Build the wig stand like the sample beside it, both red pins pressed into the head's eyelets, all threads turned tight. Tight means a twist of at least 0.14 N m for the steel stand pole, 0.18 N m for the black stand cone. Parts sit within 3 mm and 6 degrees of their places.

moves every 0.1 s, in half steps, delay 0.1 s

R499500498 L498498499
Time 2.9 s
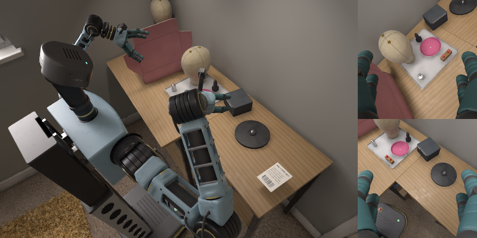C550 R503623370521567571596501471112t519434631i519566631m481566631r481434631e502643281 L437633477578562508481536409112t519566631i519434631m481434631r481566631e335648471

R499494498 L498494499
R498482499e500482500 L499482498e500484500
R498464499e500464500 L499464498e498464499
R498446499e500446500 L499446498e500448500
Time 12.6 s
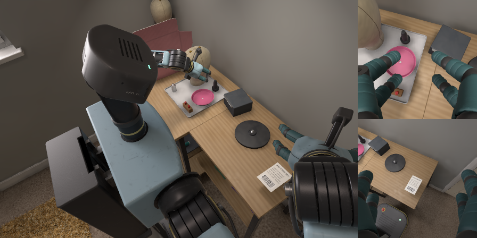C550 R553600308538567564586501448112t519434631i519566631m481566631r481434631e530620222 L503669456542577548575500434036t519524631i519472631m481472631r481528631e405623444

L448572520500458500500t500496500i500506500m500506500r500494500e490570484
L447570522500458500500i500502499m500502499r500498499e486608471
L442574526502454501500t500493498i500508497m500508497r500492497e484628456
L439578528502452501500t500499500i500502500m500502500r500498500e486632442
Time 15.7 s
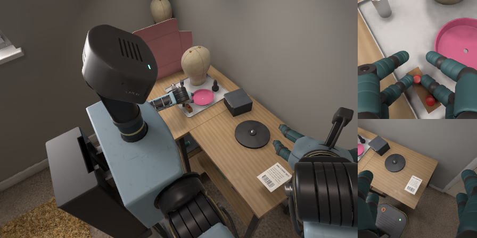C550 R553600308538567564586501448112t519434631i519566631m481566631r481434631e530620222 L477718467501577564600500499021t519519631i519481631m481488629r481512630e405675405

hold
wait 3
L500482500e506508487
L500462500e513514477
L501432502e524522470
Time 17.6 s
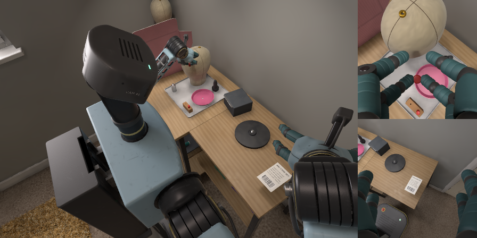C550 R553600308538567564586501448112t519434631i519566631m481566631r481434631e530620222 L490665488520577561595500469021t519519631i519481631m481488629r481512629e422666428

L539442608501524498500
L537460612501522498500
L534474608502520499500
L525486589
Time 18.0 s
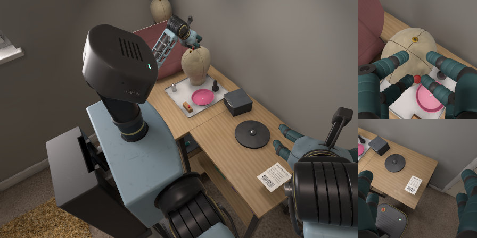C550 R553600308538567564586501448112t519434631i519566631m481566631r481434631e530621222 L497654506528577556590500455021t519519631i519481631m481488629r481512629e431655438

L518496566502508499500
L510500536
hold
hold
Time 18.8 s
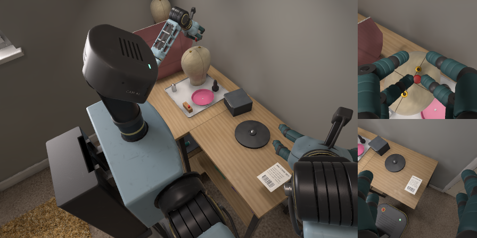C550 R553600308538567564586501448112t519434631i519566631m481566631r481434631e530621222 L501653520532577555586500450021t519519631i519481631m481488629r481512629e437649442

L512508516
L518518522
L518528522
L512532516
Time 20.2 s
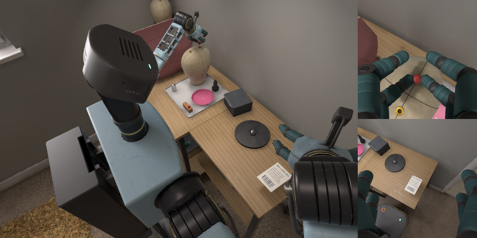C550 R553600308538567564586501448112t519434631i519566631m481566631r481434631e530621222 L505660524532577555587500450021t519519631i519481631m481488629r481512629e441649441

L499508498
L499508498
L500510500
L500512500
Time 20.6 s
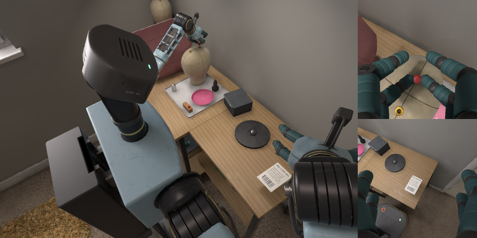C550 R553600308538567564586501448112t519434631i519566631m481566631r481434631e530621222 L505661524532577555587500450021t519519631i519481631m481488629r481512629e440650441

L500512500
L498508499
hold
hold
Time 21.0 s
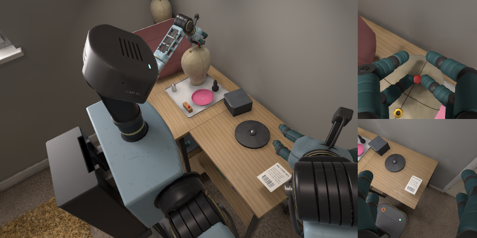C550 R553600308538567564586501448112t519434631i519566631m481566631r481434631e530621222 L505663524532577555587500450021t519519631i519481631m481488629r481512629e440650441

hold
L498500499m500513495r500487495
L499498498m500504498r500496498
Lt500501500i500499500m500499500r500501500
Lt500503500i500497500m500497500r500503500
Lt500502500
L498496499
L498486499
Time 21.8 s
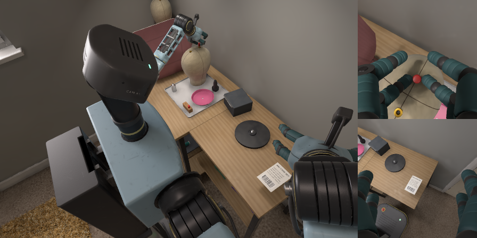C550 R553600308538567564586501448112t519434631i519566631m481566631r481434631e530621222 L505663524532577555587500450025t519521631i519479631m481485630r481515630e440650441

L498476499m500496501r500504501
L498470499m500495501r500505501
L498468499m500495501r500505501
L498478499
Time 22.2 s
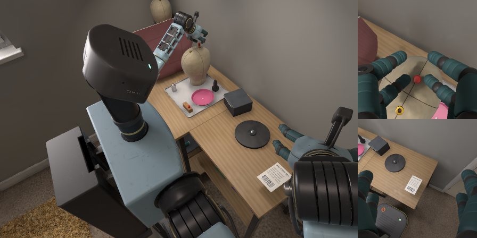C550 R553600308538567564586501448112t519434631i519566631m481566631r481434631e530621222 L505659524532577555586500450026t519521631i519478631m481482630r481518630e441649441

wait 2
Lm500499500r500501500
hold
L501498498
L511498491
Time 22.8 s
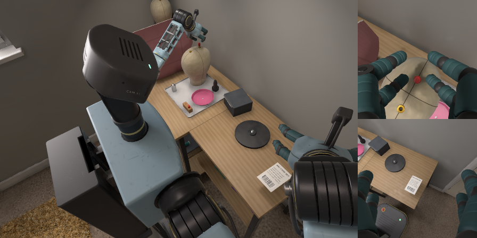C550 R553600308538567564586501448112t519434631i519566631m481566631r481434631e530621222 L505657524532577555587500450026t519521631i519478631m481480631r481521631e441648442

L522500484
L524506482
L521514485
L511520493
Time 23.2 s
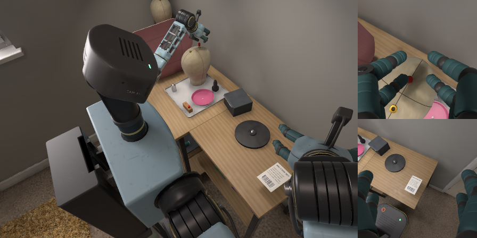C550 R553600308538567564586501448112t519434631i519566631m481566631r481434631e530621222 L508658522532577555587500450026t519521631i519478631m481479631r481521631e443648441

L502524499
L498522501
L495526503m500499501
hold
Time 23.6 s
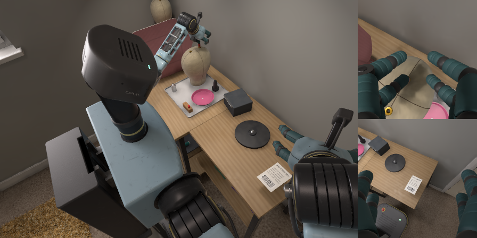C550 R553600307538567564586501448112t519434631i519566631m481566631r481434631e530621222 L509661522532576556587500450026t519521631i519478631m481480630r481521631e443650441

Lm500498502
hold
Lm500497502
hold
L499508504i500501500m500498501
L499492504t500495498i500509497m500506498r500493498e499492504
L496472499t500488496i500519493m500517494r500482494e498486508
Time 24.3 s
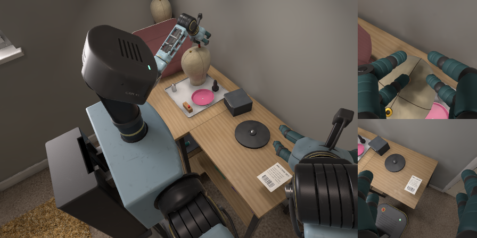C550 R553600307538567564586501448112t519434631i519566631m481566631r481434631e530621222 L509662522532577556587500450026t519521631i519479631m481481630r481521631e443650440

L490446478501502498500t500482493i500527487m500526488r500474488
L478430447501504498500i500521490m500522490r500478490
L467452415500506500500t500509504i500487505m500488505r500512505
L457488393500506500500
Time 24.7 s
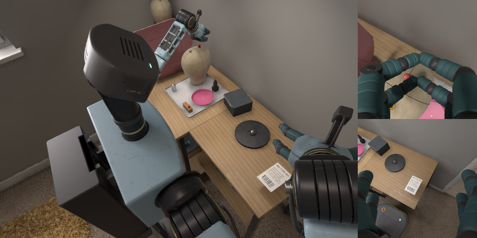C550 R554600308538567563586501448112t519434631i519566631m481566631r481434631e530620222 L508655519533576555586500449000t519508627i519497624m481495626r481506626e441649441

L454530388498506499500
L455560393498506499500m500493502
L457580401498506501500i500497501
L457590406
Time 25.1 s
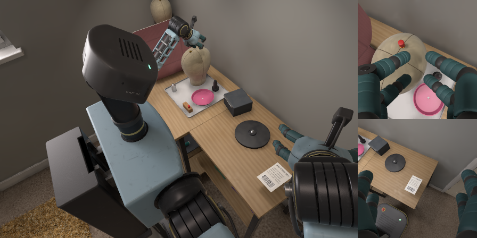C550 R553600308538567564586501448112t519434631i519566631m481566631r481434631e530620222 L501657501535576555584499446019t519518631i519483630m481483631r481518631e429658436

L458594410498504501500e425556429
L460598411
L459600413498504501500
L461600413
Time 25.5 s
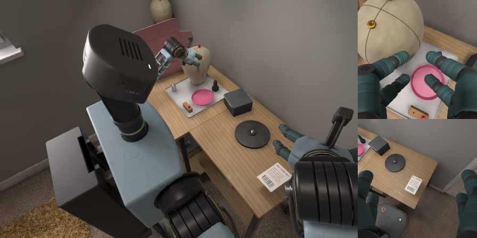C550 R553600308538567564586501448112t519434631i519566631m481566631r481434631e530620222 L495672486537576553583500444021t519519631i519482631m481482631r481518631e417669424

L461600415
L462598418498502499500e434520407
L463596420e437510410
L466590427500502500500e444502416
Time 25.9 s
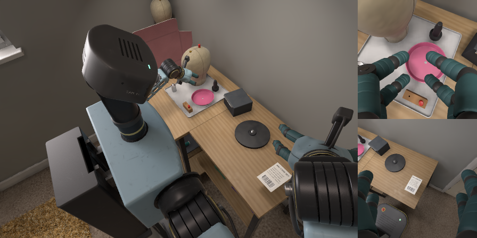C550 R553600308538567564586501448112t519434631i519566631m481566631r481434631e530620222 L488689471537577553582499443021t519519631i519482631m481482631r481518631e405675408

L472574441
L480554456
L489532476
hold
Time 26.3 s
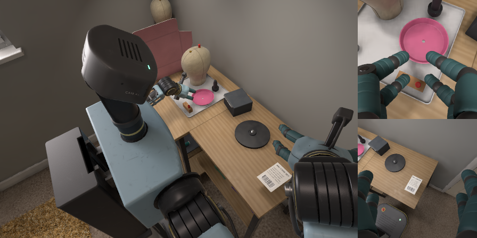C550 R553600308538567564586501448112t519434631i519566631m481566631r481434631e530620222 L484703460538576552582500442021t519519631i519482631m481482631r481518631e397675395

hold
hold
hold
L498510499
L499526498
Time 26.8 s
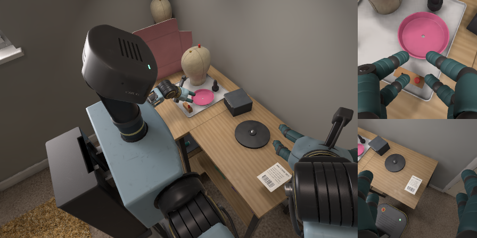C550 R553600308538567564586501448112t519434631i519566631m481566631r481434631e530620222 L483705459538577552582499442021t519519631i519482631m481482631r481518631e397675393

L497548497
L497560497e500502487
L497558497
L497548497
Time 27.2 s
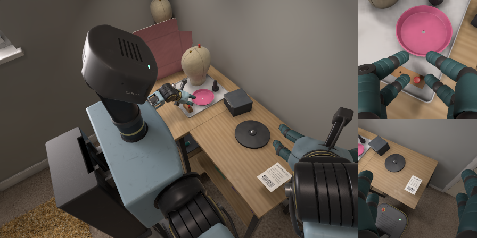C550 R553600308538567564586501448112t519434631i519566631m481566631r481434631e530620222 L483711459538577552582500442021t519519631i519482631m481482631r481518631e397675391

L498528499
L498512499
hold
L498500499
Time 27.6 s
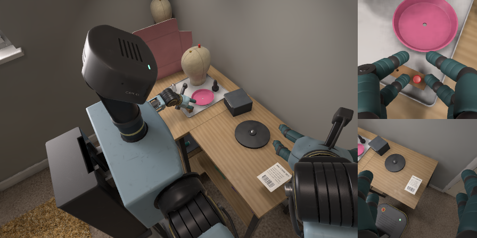C550 R553600308538567564586501448112t519434631i519566631m481566631r481434631e530620222 L483717459538577552582500442021t519519631i519482631m481482631r481518631e397676390

hold
Lm500507500r500493500
Lm500518493r500482493
Lr500482493
Lm500517492r500483492
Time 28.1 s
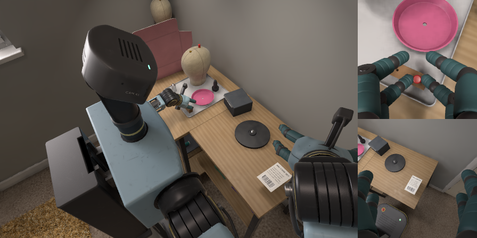C550 R553600308538567564586501448112t519434631i519566631m481566631r481434631e530620222 L483718459538577552582500442021t519519631i519482631m481488630r481512630e397676390

Lm500517492r500483492
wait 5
L500482500
L499460502
L500428506500498500500
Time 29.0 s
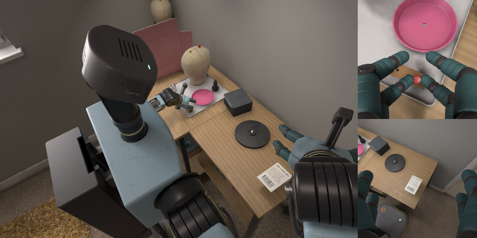C550 R553600308538567564586501448112t519434631i519566631m481566631r481434631e530620222 L483716459538577552582499442021t519519631i519482631m481488629r481512630e397676390

L500404515500496500500e505496533
L502386530500492500500e518498551
L502380549500488500500e531498570
L501380565500488500500
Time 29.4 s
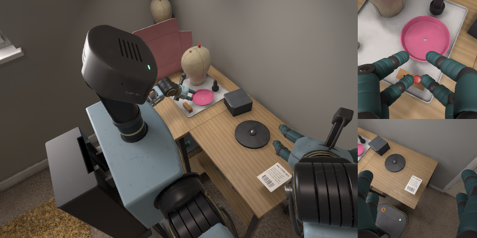C550 R553600307538567564586501448112t519434631i519566631m481566631r481434631e530620222 L483700462536577553583499444021t519519631i519482631m481488629r481512630e398675395

L502384576500488500500
L502390582500490500500
L505394589500490500500e557472596
L507400594500490500500e554462598
